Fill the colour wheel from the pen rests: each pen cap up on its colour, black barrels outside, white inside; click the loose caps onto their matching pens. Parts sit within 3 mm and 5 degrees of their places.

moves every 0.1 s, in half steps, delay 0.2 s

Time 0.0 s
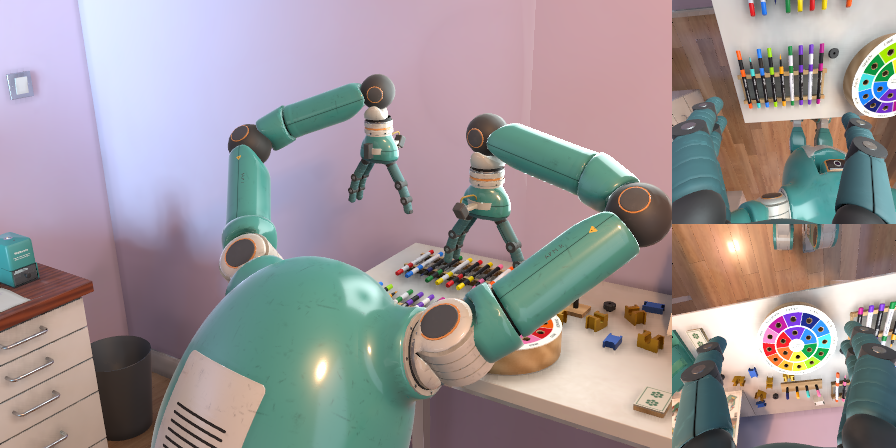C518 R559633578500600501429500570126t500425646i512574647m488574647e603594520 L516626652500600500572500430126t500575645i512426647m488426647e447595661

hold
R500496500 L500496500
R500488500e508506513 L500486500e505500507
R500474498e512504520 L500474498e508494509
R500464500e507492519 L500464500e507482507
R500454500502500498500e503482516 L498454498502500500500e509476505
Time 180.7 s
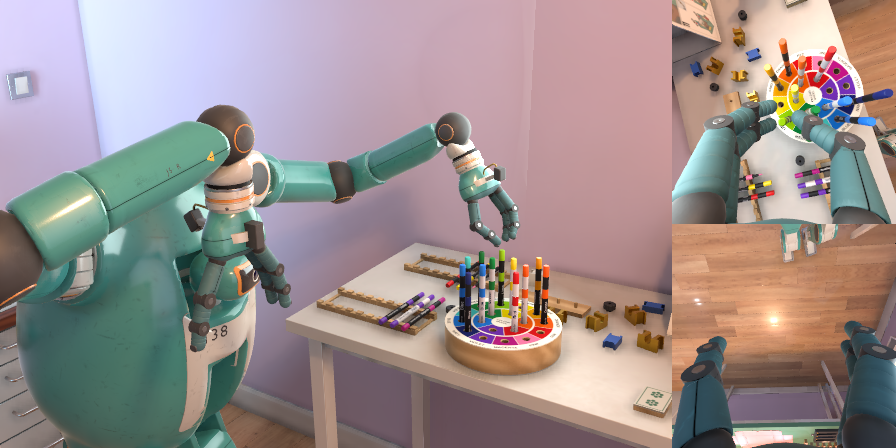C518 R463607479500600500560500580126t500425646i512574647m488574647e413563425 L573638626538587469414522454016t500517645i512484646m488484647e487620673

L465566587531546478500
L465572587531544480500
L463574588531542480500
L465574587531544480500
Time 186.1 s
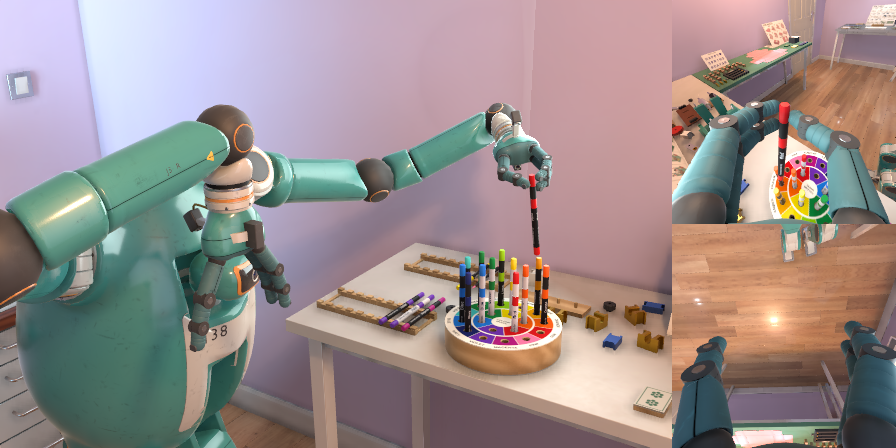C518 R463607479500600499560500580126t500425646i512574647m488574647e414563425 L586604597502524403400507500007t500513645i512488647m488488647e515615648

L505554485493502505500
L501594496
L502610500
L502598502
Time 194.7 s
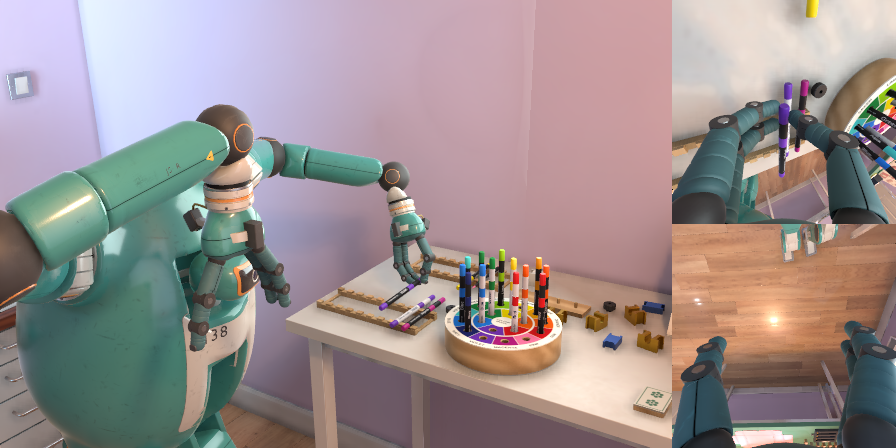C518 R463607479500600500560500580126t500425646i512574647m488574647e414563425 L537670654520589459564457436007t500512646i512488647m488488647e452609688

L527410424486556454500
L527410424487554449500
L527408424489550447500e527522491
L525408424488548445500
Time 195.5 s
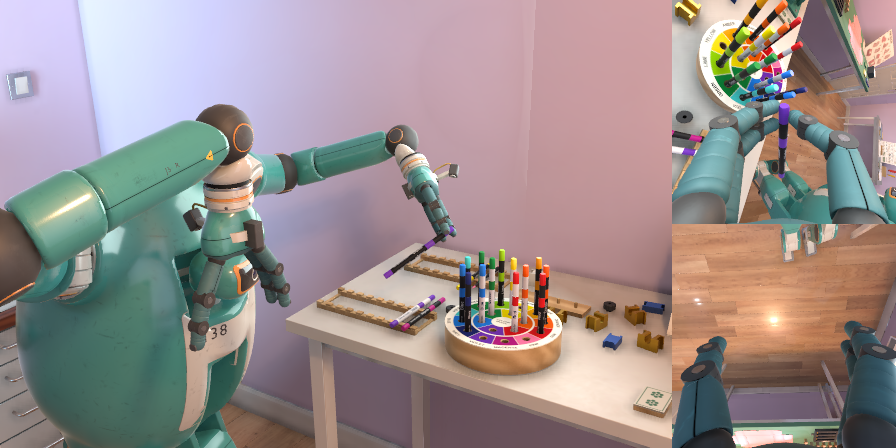C518 R463607479500600500560500580126t500425646i512574647m488574647e413563425 L549630620532559426463435433007t500512646i512488647m488488647e464620684

L527414424492530434500
L525420424492526434500
L526442426494522434500
L524472431495518436500
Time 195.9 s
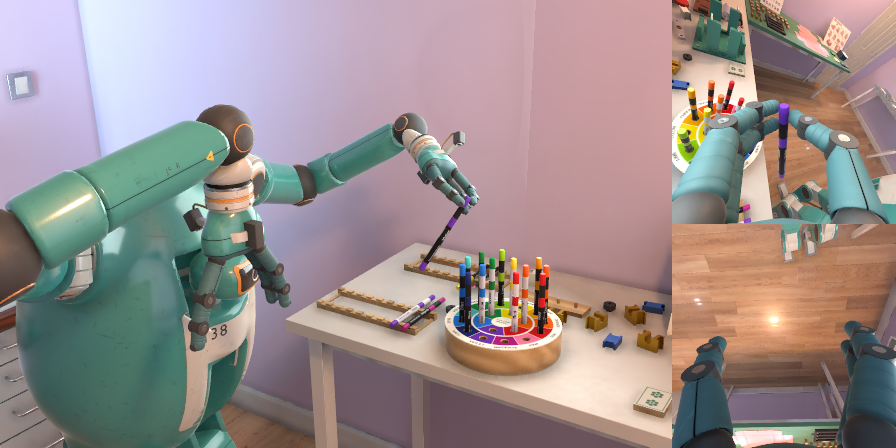C518 R463607479500600499560500580126t500425646i512574647m488574647e413563425 L555610603535538414422461451007t500512646i512488647m488488647e476626677

L520502444495514448500
L512522465496508466500
L505554485497502484500
L501594496499500494500
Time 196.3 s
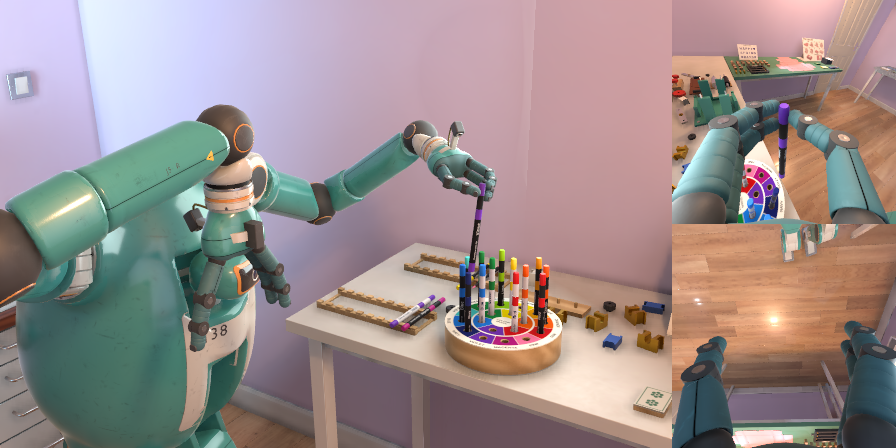C518 R463607479500600500560500580126t500425646i512574647m488574647e413563425 L559605590536520409407496463007t500512646i512488647m488488647e482636669

L500610500
L500598502
L500574500
L500552500
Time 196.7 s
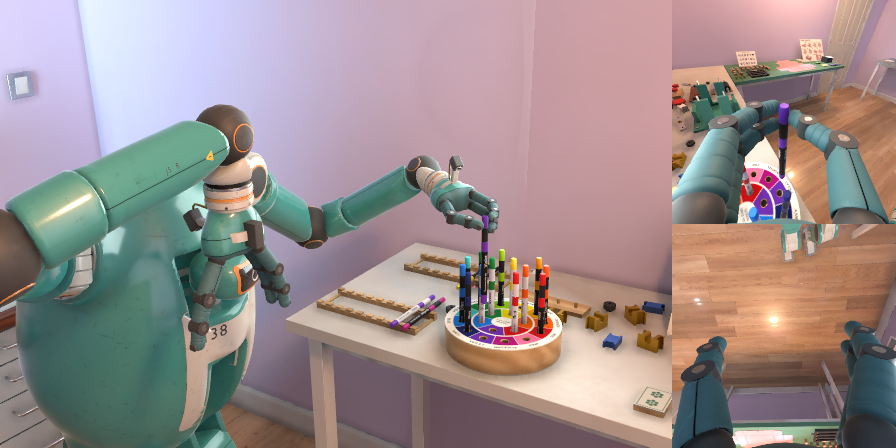C518 R463607479500600500560500580126t500425646i512574647m488574647e413563425 L560624589536517408407500463007t500512646i512488647m488488647e474648664

L500532500
L500514500
hold
hold
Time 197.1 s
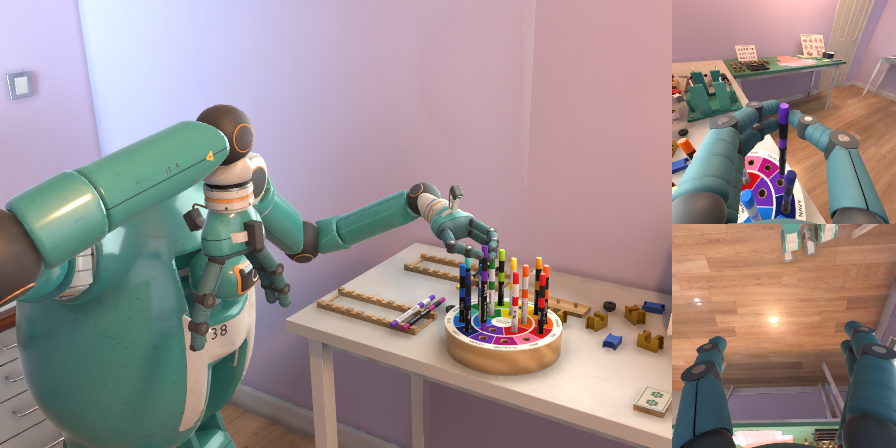C518 R463607479500600500560500580126t500425646i512574647m488574647e413563425 L560634588536517408407500463007t500512646i512488647m488488647e472651662

L500502498504500499500
L500504498508500499500
L500508498
L500510500
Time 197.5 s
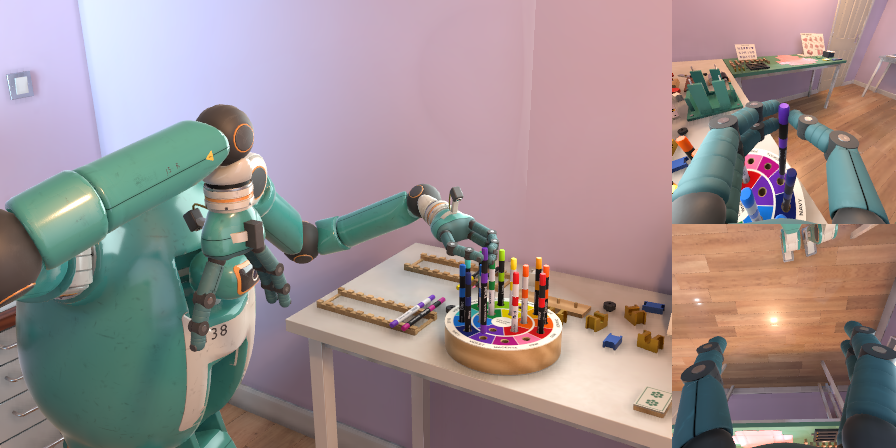C518 R463607479500600500560500580126t500425646i512574647m488574647e413563425 L560635588536519409407501463007t500512646i512488647m488488647e472651662

L500514500
L500516500
L500518500
L500516500504500501500
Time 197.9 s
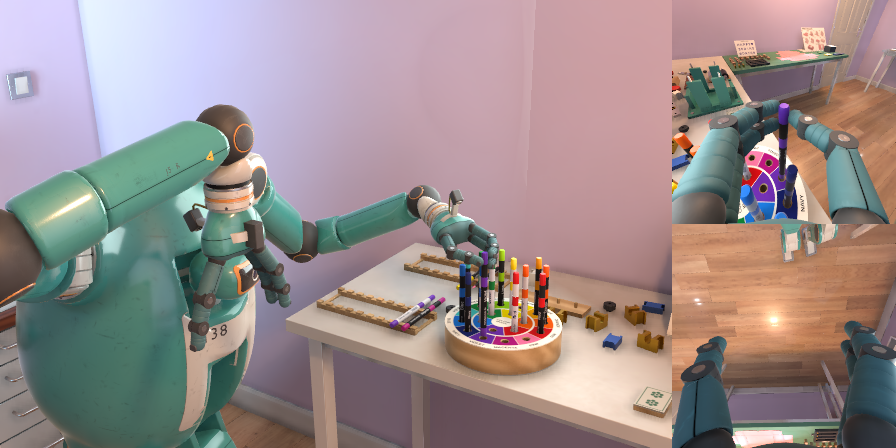C518 R463607479500600500560500580126t500425646i512574647m488574647e413563425 L560637588536520409407502463007t500512646i512488647m488488647e471651662

L500512500516500507500
L502508498528500511500
L502510498535500512500
L502514498535498514500m500508496
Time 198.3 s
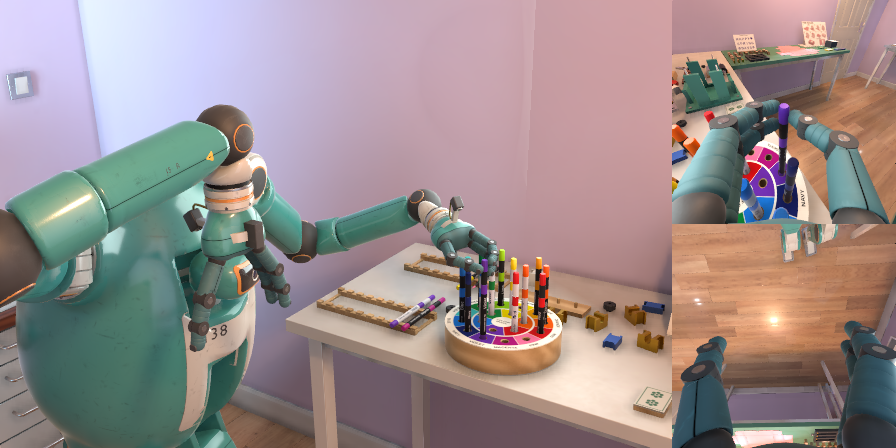C518 R463607479500600500560500580126t500425646i512574647m488574647e413563425 L560641588536528411407502463007t500512646i512488647m488488647e473647665

L500520498535498514500
L499522496535500514500
L501524496535500514500i500502499m500508497
L502524498533500514500e544442506
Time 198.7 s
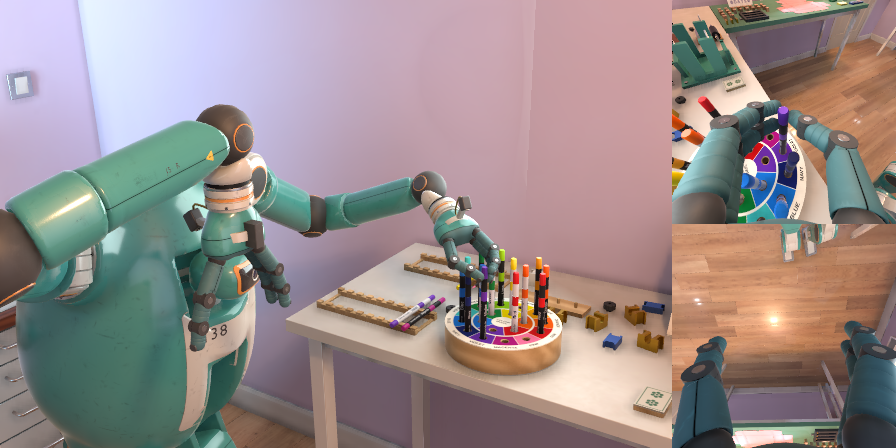C518 R463607479500600500560500580126t500425646i512574647m488574647e413563425 L560645588532554422407502463005t500512646i512490646m488488647e481634670

L502516500520500509500
L500506500t500494498i500502499
hold
hold
